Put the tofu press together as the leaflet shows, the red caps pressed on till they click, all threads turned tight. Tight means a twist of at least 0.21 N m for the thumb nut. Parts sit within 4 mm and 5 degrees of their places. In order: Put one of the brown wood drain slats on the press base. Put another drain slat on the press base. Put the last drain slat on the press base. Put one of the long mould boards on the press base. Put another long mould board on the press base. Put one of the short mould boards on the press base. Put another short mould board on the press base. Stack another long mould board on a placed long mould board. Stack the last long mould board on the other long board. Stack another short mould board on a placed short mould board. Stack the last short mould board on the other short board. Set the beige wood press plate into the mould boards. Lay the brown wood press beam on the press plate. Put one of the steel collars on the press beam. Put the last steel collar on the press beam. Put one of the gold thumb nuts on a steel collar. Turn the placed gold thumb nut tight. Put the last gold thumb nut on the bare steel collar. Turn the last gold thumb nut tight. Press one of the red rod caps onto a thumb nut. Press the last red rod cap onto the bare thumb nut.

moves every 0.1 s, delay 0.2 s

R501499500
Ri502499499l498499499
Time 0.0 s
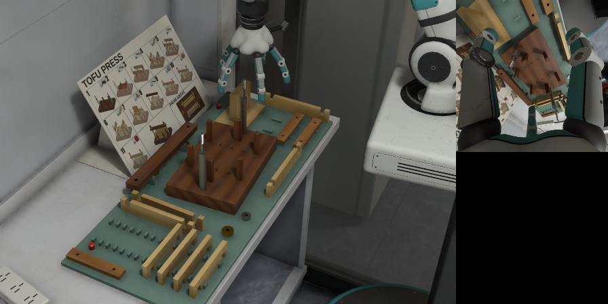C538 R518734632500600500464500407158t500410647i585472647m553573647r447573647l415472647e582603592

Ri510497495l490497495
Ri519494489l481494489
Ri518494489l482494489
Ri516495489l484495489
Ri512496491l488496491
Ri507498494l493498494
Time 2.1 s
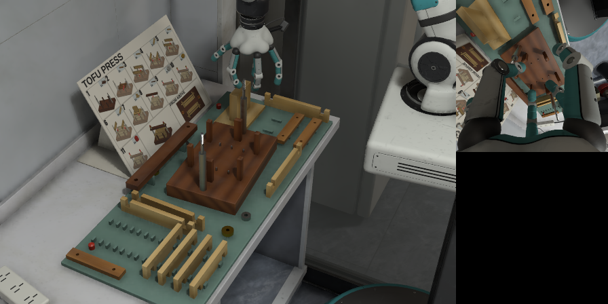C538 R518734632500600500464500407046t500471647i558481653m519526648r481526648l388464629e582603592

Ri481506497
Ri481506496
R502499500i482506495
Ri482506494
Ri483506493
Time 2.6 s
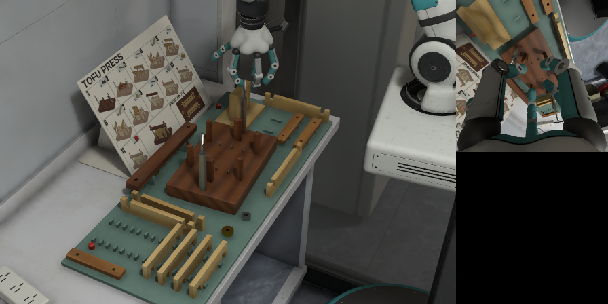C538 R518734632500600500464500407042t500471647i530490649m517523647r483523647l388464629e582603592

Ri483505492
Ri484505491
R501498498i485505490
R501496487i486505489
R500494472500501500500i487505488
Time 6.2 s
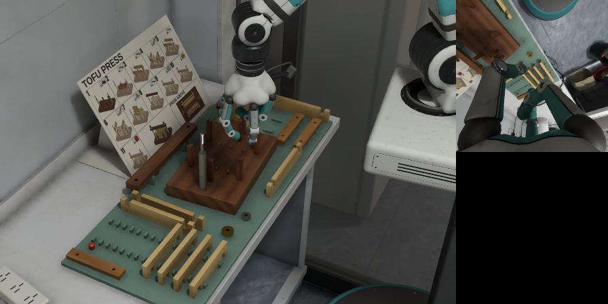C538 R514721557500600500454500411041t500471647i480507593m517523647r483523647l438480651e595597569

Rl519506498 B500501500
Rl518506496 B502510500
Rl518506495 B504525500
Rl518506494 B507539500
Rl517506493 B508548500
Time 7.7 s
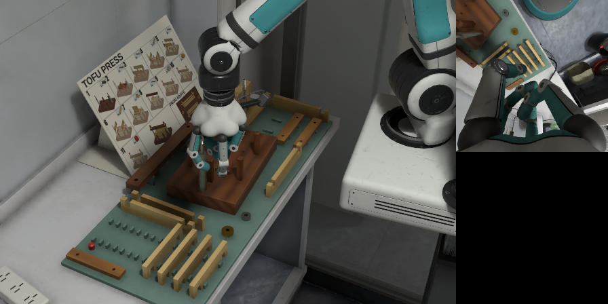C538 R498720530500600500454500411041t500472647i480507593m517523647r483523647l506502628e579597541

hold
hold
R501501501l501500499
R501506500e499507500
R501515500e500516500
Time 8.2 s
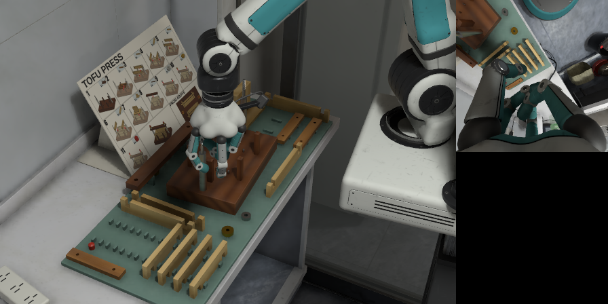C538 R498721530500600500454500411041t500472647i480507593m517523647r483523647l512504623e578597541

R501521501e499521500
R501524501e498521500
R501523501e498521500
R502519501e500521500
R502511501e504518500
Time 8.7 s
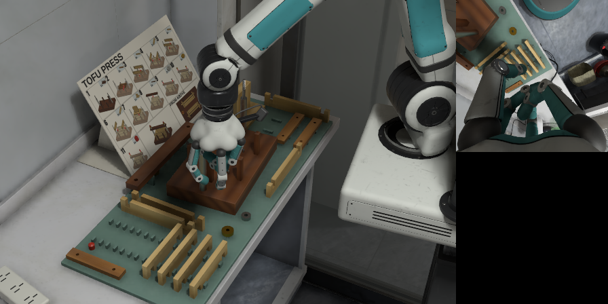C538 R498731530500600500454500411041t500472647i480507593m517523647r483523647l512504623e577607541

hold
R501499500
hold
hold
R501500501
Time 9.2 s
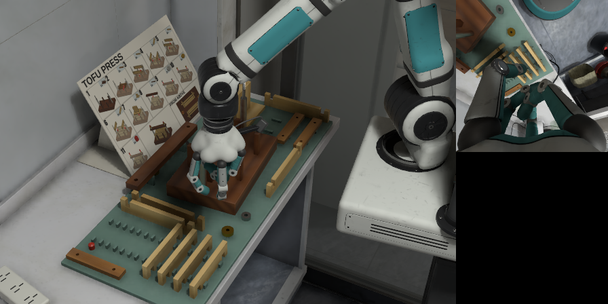C538 R498735530500600500454500411041t500472647i480507593m517523647r483523647l512504623e578611541

R498502501
R490507501
R479515500
R469523500
R462528500
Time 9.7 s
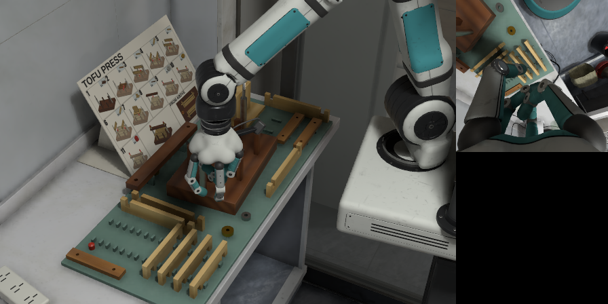C538 R494738530500600500454500411041t500472647i480507593m517523647r483523647l512504623e572613540

R458530500
R457530500
R457530501
R457530501
R457531500
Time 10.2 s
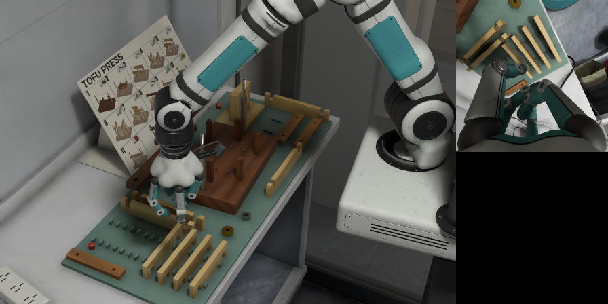C538 R472754529501600500454501411041t500472647i480507593m517523647r483523647l512504623e546627538

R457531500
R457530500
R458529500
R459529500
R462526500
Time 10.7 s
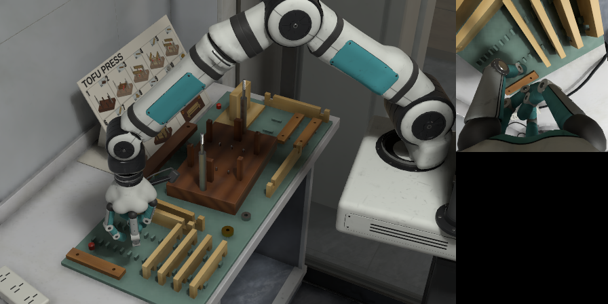C538 R447772529501600500454501411041t500472647i480507593m517523647r483523647l512504623e526648537

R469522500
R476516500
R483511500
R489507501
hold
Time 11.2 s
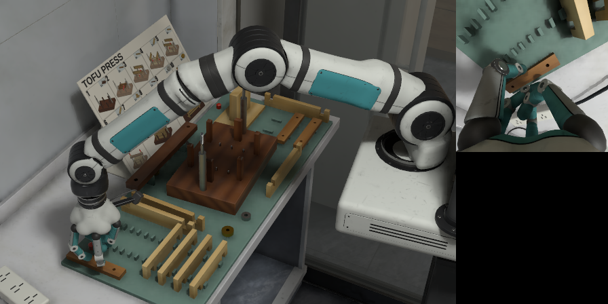C538 R430784529501600500454501411041t500472647i480507593m517523647r483523647l512504623e516669537

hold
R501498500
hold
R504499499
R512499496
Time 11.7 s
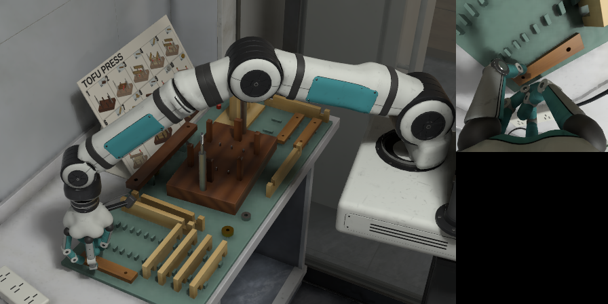C538 R427786529500600500454500411041t500472647i480507593m517523647r483523647l512504623e515670537

R517498494
R516497494
R512498496
R507499498
hold
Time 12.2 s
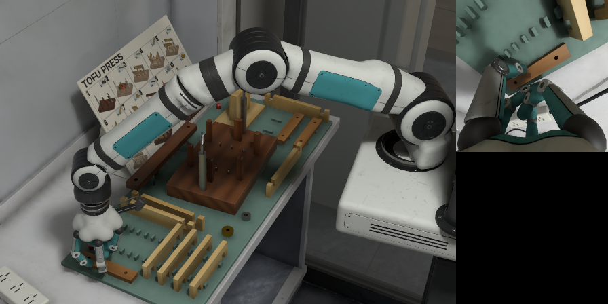C538 R434786526500600500454500411041t500472647i480507593m517523647r483523647l512504623e517664535

hold
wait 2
R500505500
R500512500
R501514500
R501511501
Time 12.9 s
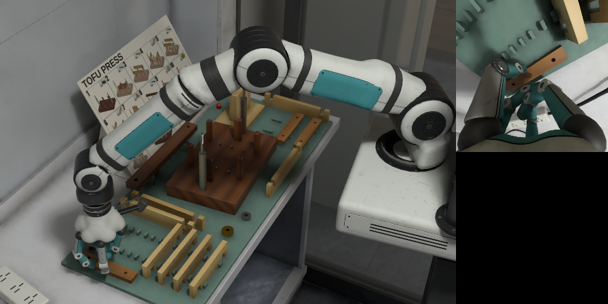C538 R434787526500600500454500411041t500472647i480507593m517523647r483523647l512504623e517666535

R501505501
hold
Rm499500500
Rm499500499
Rt500508500r506492499
Rm494493500r505494501
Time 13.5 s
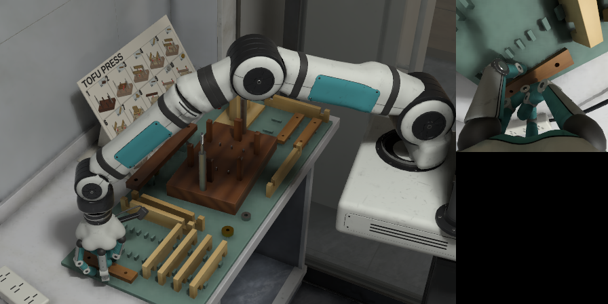C538 R434792526500600500454500411041t500472647i480507593m517523647r483523647l512504623e516668535

Rr505494501
Rt500506499m496494500
Rt500508498m498496500
Rt500510496m498495498r502498499
Rt500512494m497492497
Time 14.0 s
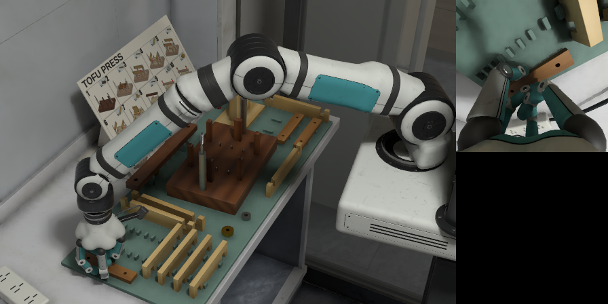C538 R434791526500600500454500411029t500478648i480507593m513519648r487519648l512504623e516668535

R502501500t500513493m497490496
Rt500513491m496488494
Rt500513490m496486493
Rm496485492
hold
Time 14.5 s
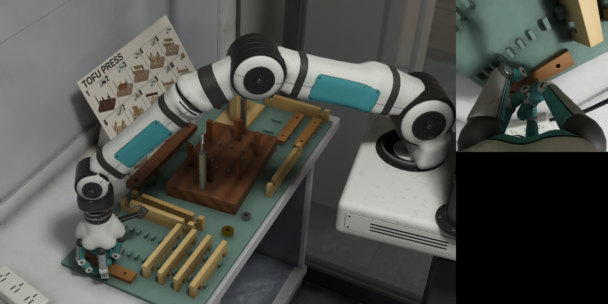C538 R434791526500600500454500411028t500480646i480507593m512519647r487519648l512504623e516668535

hold
R502489500
R502475500
R502458502500501500500t500499503m498498499
R502448506500502500500t500498505m497496499
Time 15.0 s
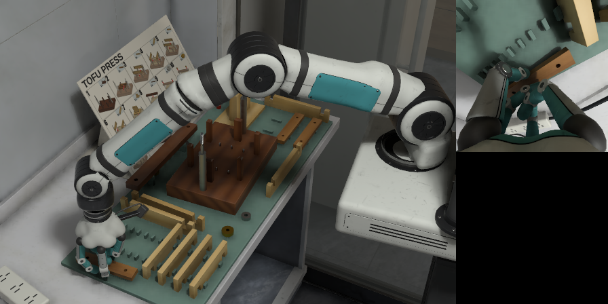C538 R434787526500600500454500411028t500480644i480507593m513518647r488521649l512504623e517665535

R503444515500505500500t500500505m496495499
R504448524500508500500t500502503m495493498r502497499
R506457536500512500500t500506499m495493497r503497500
R507466546500515499500t500509495m496493496r503497500
R508478553500518499500
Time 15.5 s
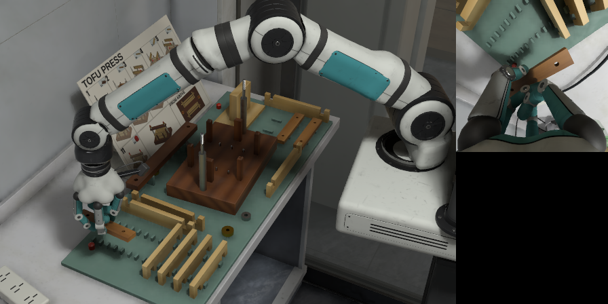C538 R436760536499600500443500418027t500476651i480507593m511516647r489517648l512504623e526648541

R509487556500520500500
R511491557500520500500t500504494m503500499
R513491556500520500500t500502495m504500499
R519492555500521500500t500502495m505499499
R525492553500522500500t500507493m504498498
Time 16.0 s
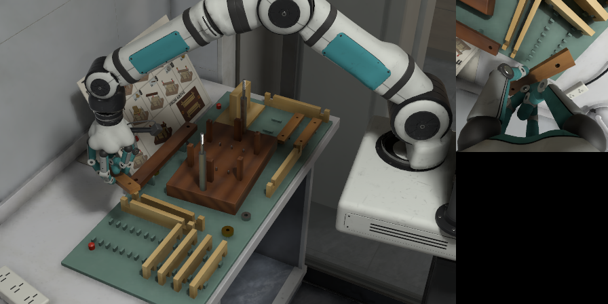C538 R441752567500600500417500444027t500477647i480507593m512518647r491518649l512504623e531642554

R531492550500523500500t500511494m501497499
R536491546501523500500t500514495m498496499
R542491541501522499500
R546492536500521499500t500500504m496496500
R550492531500521500500t500498505m493493498
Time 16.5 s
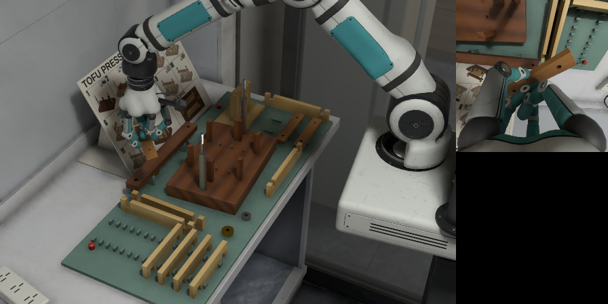C538 R458748593500600500401500484028t500481644i480507593m515520647r491521650l512504623e542633564

R552493528500521500500t500497505m492491497
R553496525500520499500t500501502m492490496
R552502524500519499500t500506498m495491496r502497499
R547516522501518500500t500511493m498492496r502497500
R541530519501515500500
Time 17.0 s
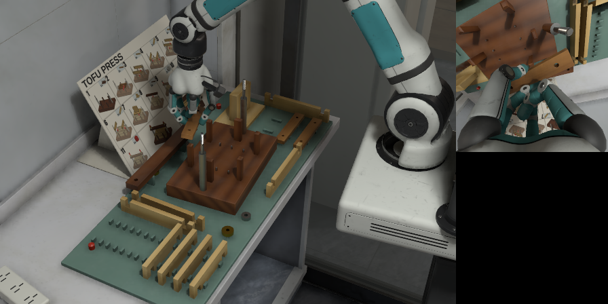C538 R487746608499600500403500523024t500474651i480507593m508515647r491516648l512504623e558623568

R529542513500510499500
R517548507500506499500t500507495m506502500
R508545503t500509492m508502499
R503537501500501500500t500512491m510502499
R502527500t500514491m508500499
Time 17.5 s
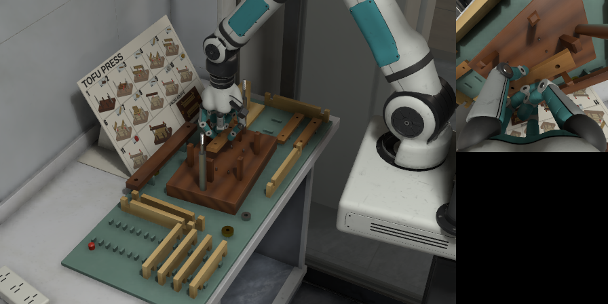C538 R500769614500600500408500540026t500478647i480507593m512518647r493518650l512504623e554628576

R501518500t500514493m503496499
R501508500t500513496m496491498
hold
Rt500489507m494499500
Rm496502501
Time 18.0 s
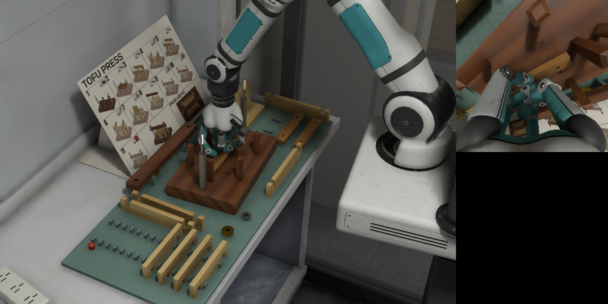C538 R500778614500600500408500540013t500493639i480507593m516514645r492514649l512504623e550633579

Rt500484508
R501500499t500493503
R501499500t500499500
Rt500503498
Rt500504498
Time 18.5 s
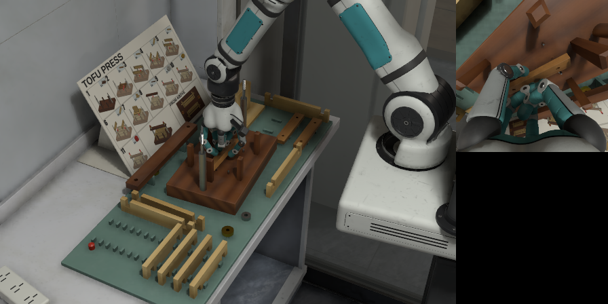C538 R500777614500600500408500540022t500478647i480507593m512516646r492513649l512504623e550633579

hold
Rt500501500
Rt500496501m501502500r498501500
Rt500490501m505507500r494506500
Rr494506500
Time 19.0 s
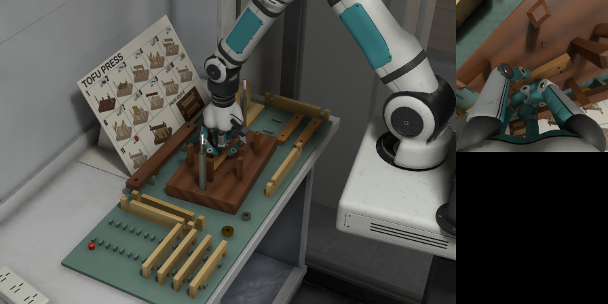C538 R500777614500600500408500540021t500481646i480507593m512516646r492513648l512504623e550633579

Rr494506500
Rt500499499r495506499
Rt500500499r496505499
Rt500499500
Rt500499501r499502499
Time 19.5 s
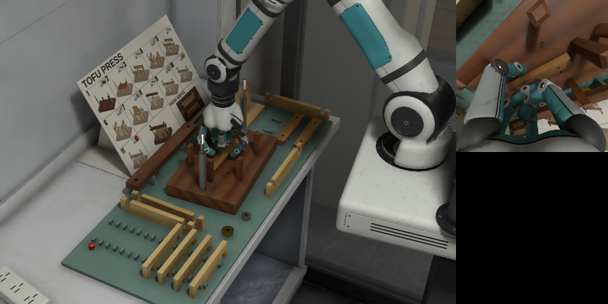C538 R500777614500600500408500540039t500472646i480507593m517523646r485521647l512504623e550633579

hold
hold
R497500500
R494501500
R495503500
R497505501
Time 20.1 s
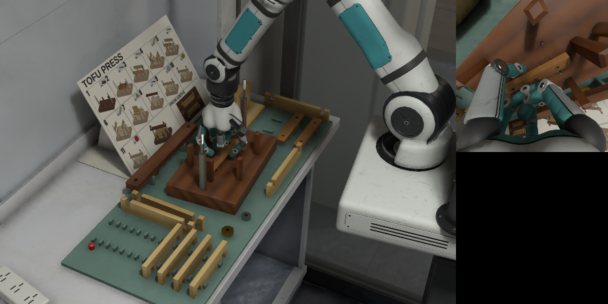C538 R499778614500600500408500540041t500471647i480507593m517523646r484523646l512504623e549634579

R499506501
R501507500
R502505499
R503502499
R503500499
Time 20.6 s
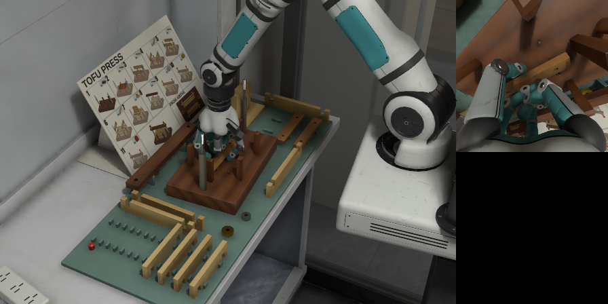C538 R498781614500600500408500540041t500471647i480507593m517523646r484523646l512504623e547636580

R503499499
R503499499
R503499499
R503499499
R503499500m499499500
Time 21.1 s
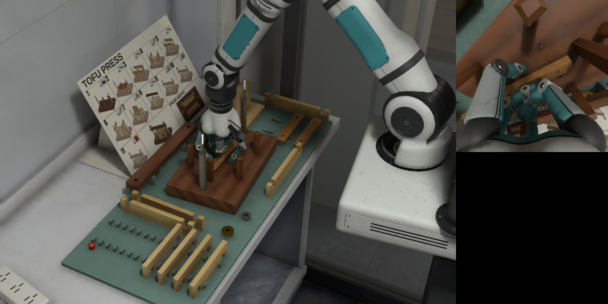C538 R499782614500600500408500540041t500471647i480507593m517524647r484523646l512504623e547636580

R503500500
Rm499498500
R502499499m500499500
Rt500501499
Rt500500499m500501500
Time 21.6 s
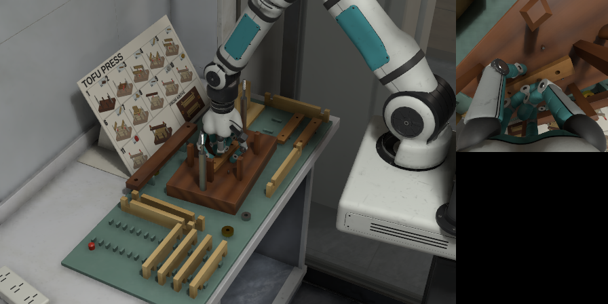C538 R500782614500600500408500540040t500472647i480507593m516522647r484523646l512504623e548635580

Rt500499500
Rt500499501
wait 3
R502499499
R503499499
hold
R502500500
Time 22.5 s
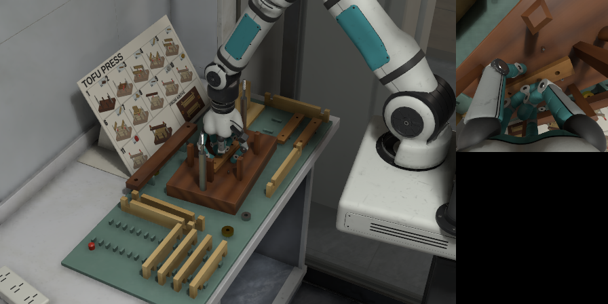C538 R500782613500600500408500540041t500471647i480507593m516523647r484523646l512504623e548635580

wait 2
Rt500501499
Rt500502498
Rt500503498
R502499499t500499500m501499500
Rt500498501
hold
R502499500t500499501
